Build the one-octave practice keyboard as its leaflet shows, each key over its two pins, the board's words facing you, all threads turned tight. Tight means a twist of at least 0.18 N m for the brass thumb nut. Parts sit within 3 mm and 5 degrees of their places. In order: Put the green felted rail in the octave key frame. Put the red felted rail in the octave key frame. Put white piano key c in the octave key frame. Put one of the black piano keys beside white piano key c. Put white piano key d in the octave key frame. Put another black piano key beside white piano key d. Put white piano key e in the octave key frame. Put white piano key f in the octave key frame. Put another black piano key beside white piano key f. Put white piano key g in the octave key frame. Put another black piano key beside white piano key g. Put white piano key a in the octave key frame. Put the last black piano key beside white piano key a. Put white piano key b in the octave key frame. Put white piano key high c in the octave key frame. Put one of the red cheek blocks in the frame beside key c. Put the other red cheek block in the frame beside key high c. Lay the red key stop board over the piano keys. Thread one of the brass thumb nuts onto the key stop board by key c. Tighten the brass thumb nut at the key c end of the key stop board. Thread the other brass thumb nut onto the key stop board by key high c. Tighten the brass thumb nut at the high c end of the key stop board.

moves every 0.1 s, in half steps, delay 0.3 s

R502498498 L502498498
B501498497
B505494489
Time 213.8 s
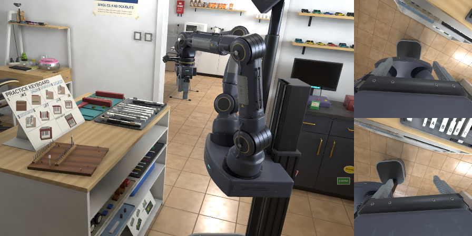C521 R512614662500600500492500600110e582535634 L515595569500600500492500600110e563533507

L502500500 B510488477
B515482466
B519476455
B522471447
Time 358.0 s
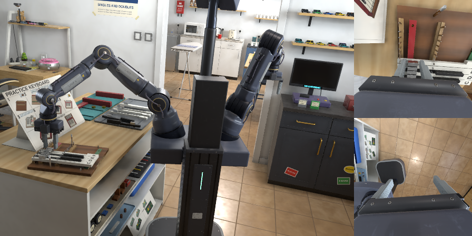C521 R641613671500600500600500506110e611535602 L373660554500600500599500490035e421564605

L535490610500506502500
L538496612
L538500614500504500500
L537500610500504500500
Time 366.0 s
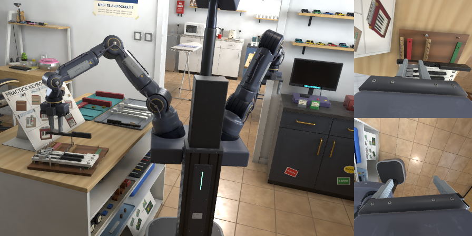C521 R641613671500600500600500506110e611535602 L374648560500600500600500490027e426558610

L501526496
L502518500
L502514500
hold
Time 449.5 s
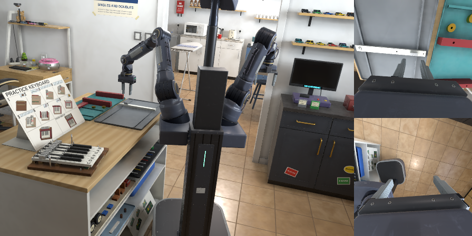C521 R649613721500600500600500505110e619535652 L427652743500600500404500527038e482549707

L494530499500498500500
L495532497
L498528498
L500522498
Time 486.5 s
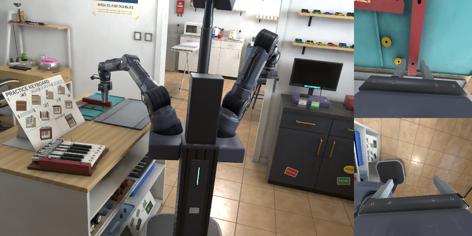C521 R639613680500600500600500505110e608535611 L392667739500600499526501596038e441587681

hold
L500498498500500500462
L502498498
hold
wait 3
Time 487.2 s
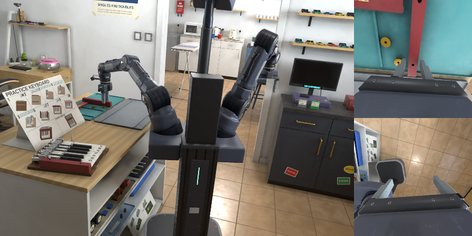C521 R639613680500600500600500505110e608535611 L392667739500600499526501596038e441587681

hold
hold
L500482498
L500462498
L502436498
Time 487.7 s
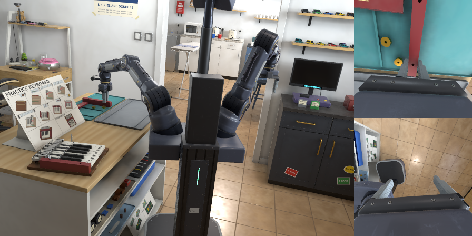C521 R639613680500600500600500505110e608535611 L392667739500600499526501596024e441587681

L503418495500496500500
L506414483500474502500
L509424466500450502500
L516450455500434500500
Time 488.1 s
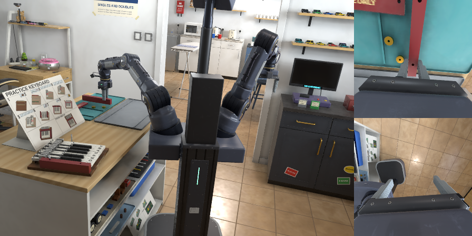C521 R638613680500600500600500505110e608535611 L392658739500600499526500597024e442582680

L517478451500428500500e532448481
L515494445500426500500
L514496442500426500500
L511498436500424500500
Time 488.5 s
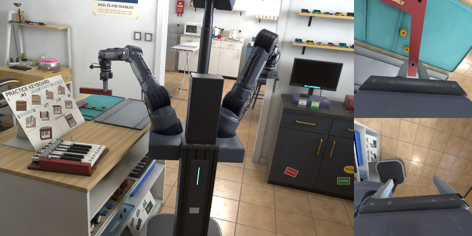C521 R639613680500600500600500505110e608535611 L395645730500600499480501598024e447568675

L510498430500424500500
L509498422500424500500
L506496414498424500500
L503498405498424500500
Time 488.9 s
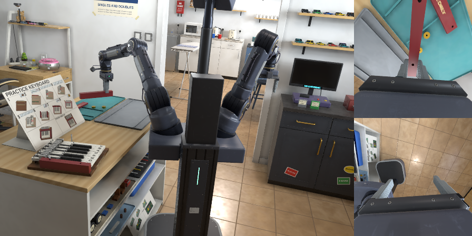C521 R639613680500600500600500505110e608535611 L398645717500600500430500572024e453558669

L502498395498424500500
L498498387500426500500
L496498383500430500500
L492498382498436500500
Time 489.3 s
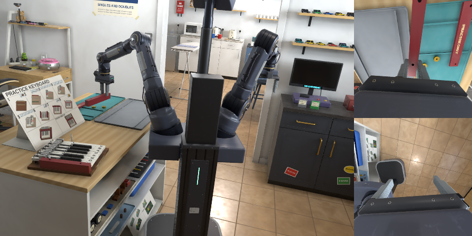C521 R639613680500600500600500505110e608535611 L399645697500600500402500521024e457549660

L489498378498440500500
L487498377498446500500
L487498377498450500500e499484462
L485498377498452500500
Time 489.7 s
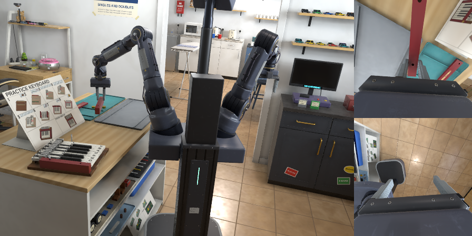C521 R639613680500600500600500505110e608535611 L398645675500600500403500478024e459543649

L484498381500456500500
L483498377500456500500
L485498379498456500500
L485498379498456500500
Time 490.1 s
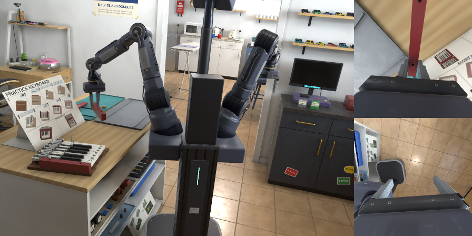C521 R639613680500600500600500505110e608535611 L395645649500600500418500443024e457540640

L483498379498456500500
L483498379500456500500
L484498381500456500500
L484498385498456500500
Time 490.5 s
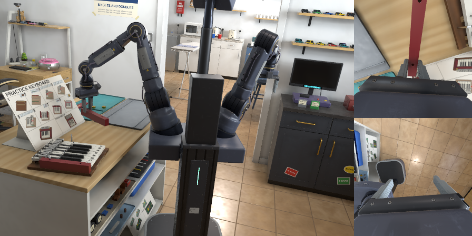C521 R639613680500600500600500505110e608535611 L392645622500600500441500419024e453540634

L485500391498460498500
L489500407500466500500
L491502420500472500500
L494506444498480500500
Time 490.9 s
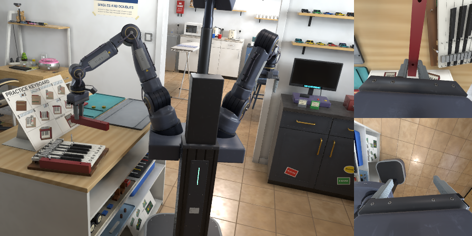C521 R639613680500600500600500505110e608535611 L388645595500600500474500404024e442545634

L495510464498486500500
L498512484
L501510496
L502506500
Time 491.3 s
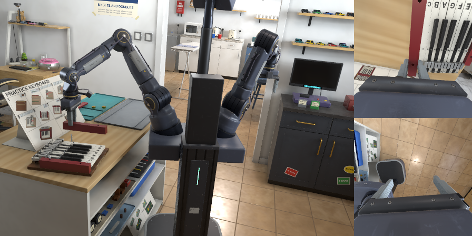C521 R638613680500600500600500505110e608535611 L387646582500600500489500401024e434551633

hold
hold
hold
hold
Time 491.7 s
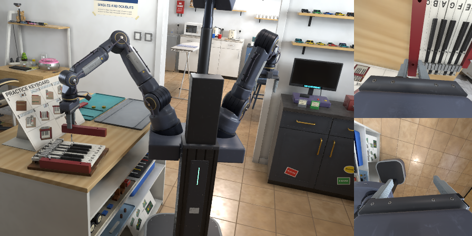C521 R638613680500600500600500505110e608535611 L387648581500600500490500400024e432552633

hold
L502498502
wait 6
L502502498
L502506498
L502510498500498498500
L502510498
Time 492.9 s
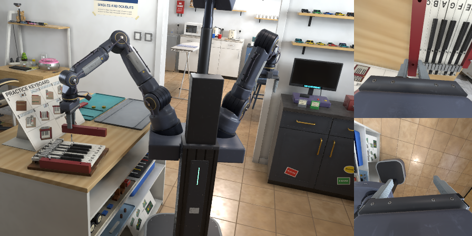C521 R638613680500600500600500505110e608535611 L387648581500600500490500400024e433552633

L500510498
L502510500
L502510500
L502510500
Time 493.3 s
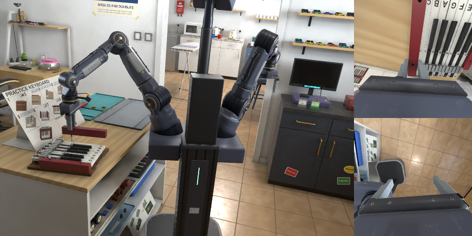C521 R638613680500600500600500505110e608535611 L387650581501600500491500400024e431553633

L500510498
L500508498
L500508500
L502510500
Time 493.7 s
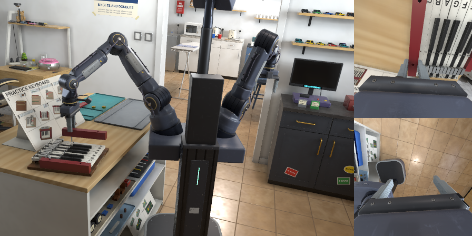C521 R638613680500600500600500505110e608535611 L387653581501600500491500400024e429555633

L502498500
hold
hold
hold
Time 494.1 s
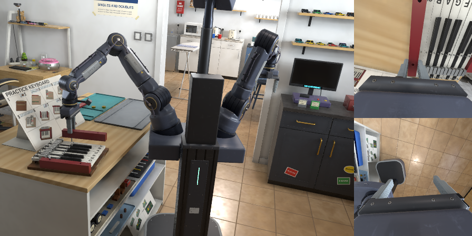C521 R639613680500600500600500505110e608535611 L387654581500600500491500400024e429555633

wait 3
L500500500
L498500500
hold
L500500502
L502500502
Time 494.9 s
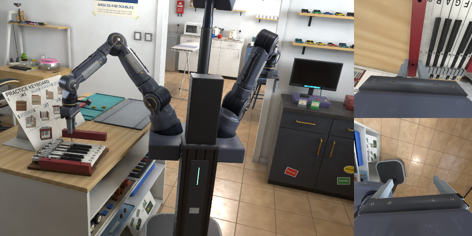C521 R639613680500600500600500505110e608535611 L387654581501600500491500400024e429555633

hold
L504500499
L504500497
L501500496
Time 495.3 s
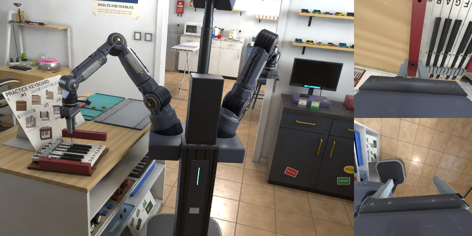C521 R638613680500600500600500505110e608535611 L387654582500600499491500400024e429555633

L499498496
L498498498
hold
hold
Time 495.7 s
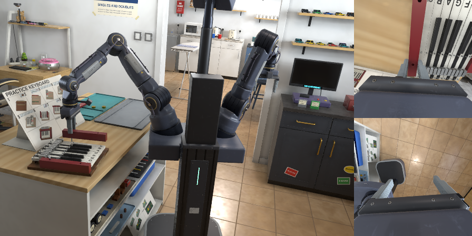C521 R638613680500600500600500505110e608535611 L387654581501600500491500400024e429555633

L500500500
hold
hold
L502504500
L502508500
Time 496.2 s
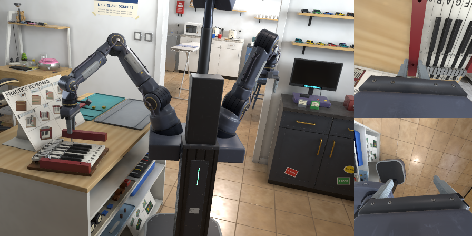C521 R639613680500600500600500505110e608535611 L387654581501600500491500400024e429555633

L502510500
L502510498
L502510498
L500508500
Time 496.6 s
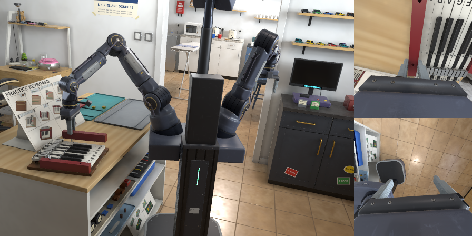C521 R638613680500600500600500505110e608535611 L387656581501600500491500400024e428556633

L500510500
L502510500
L502510500
L502510500
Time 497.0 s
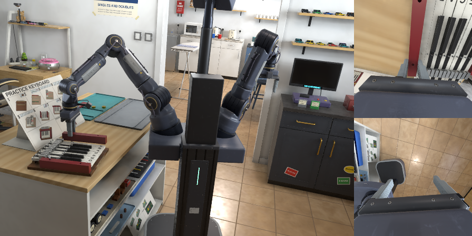C521 R639613680500600500600500505110e608535611 L387658581501600500491500400024e427557633

L500510498
L500510498
L502510500
L502510500
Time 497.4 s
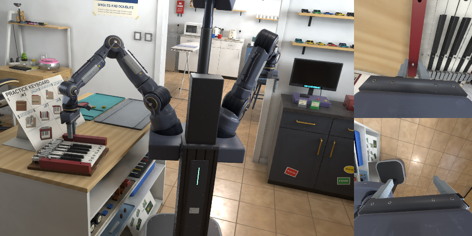C521 R638613680500600500600500505110e608535611 L387661581501600500491500400024e425559633

L500510500
L500510500
L502510500
L502508500
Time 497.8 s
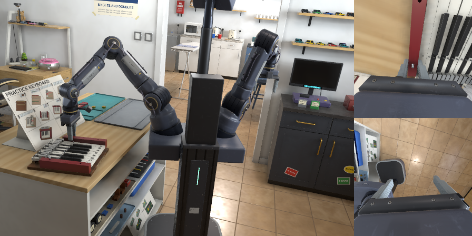C521 R638613680500600500600500505110e608535611 L387664581501600500491500400024e424560633

hold
hold
L500500500
L500500500500500500510
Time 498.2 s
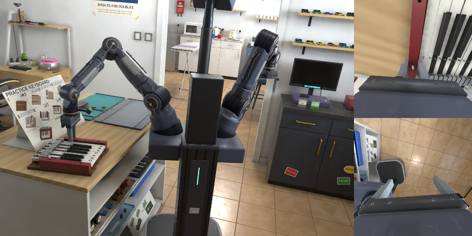C521 R639613680500600500600500505110e608535611 L387665581501600500491500400024e423561633

L500500500500500500508
hold
hold
hold
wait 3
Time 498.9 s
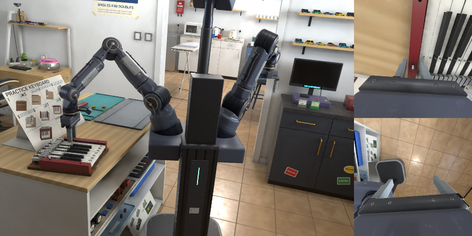C521 R638613680500600500600500505110e608535611 L387665581501600500491500400032e423561633

L502482498
L502464502500502500500
L505448520500506500500
L508442545502512500504
L514456575502522502500
L518476600502530502507
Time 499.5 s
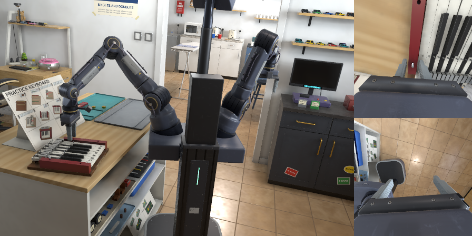C521 R638613680500600500600500505110e608535611 L387658583501600500489500401032e428556634

L522492614502534500500
L522498614502534500510
L523500620502536502500
L520498618502536502503
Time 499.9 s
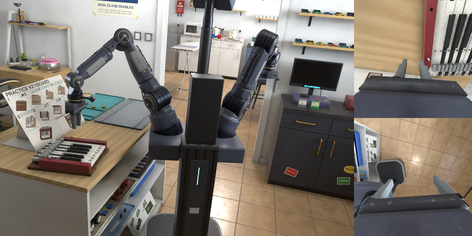C521 R639613680500600500600500505110e608535611 L390652600499600501472501404038e442546636

L519498621502536502500
L513498621502538502500
L507500620502540502500
L500500619502540502504
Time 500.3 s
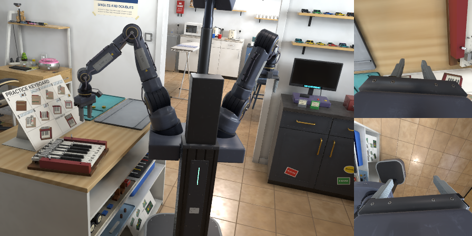C521 R639613680500600500600500505110e608535611 L394652629499600502445501416045e452541638

L492500620502540502500
L482498620503542504500
L471498613503544504500
L463498612503544504500
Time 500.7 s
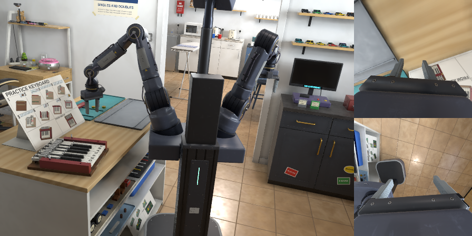C521 R639613680500600500600500505110e608535611 L394652655498600503423501437049e455544647

L450500606503544504500
L439500599503546504503
L428498595503546506500
L424498589503544506500
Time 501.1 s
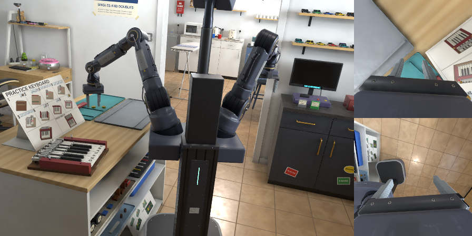C521 R639613680500600500600500505110e608535611 L387652677497600505408499461049e451551658

L419498586503544506500
L420500580503542506500
L431502568503536504500
L440504559503530504500
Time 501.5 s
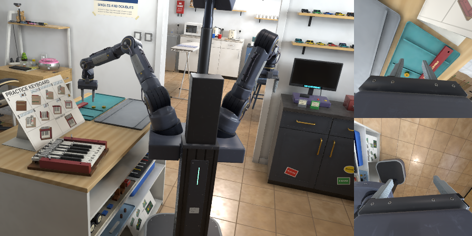C521 R639613680500600500600500505110e608535611 L371652698496600507400496495052e439567667

L454510545501524504500
L468524531501518504500
L480530517503510504500
L491526507502504502500
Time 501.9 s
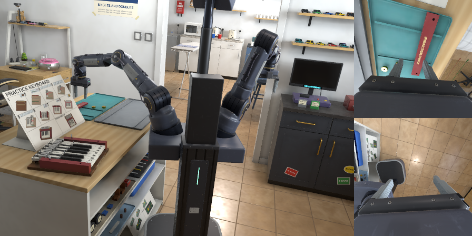C521 R638613680500600500600500505110e608535611 L357653713496600508402494521052e426588669

L498518500
L502514498
L502508500
hold
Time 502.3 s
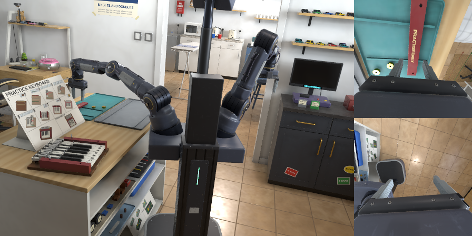C521 R638613680500600500600500505110e608535611 L353660716495599509404493527052e422597669

hold
hold
hold
hold
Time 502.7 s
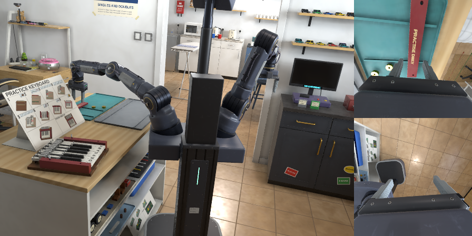C521 R638613680500600500600500505110e608535611 L353661716495599509404493527052e423597669

L501498496
hold
L502496498
hold
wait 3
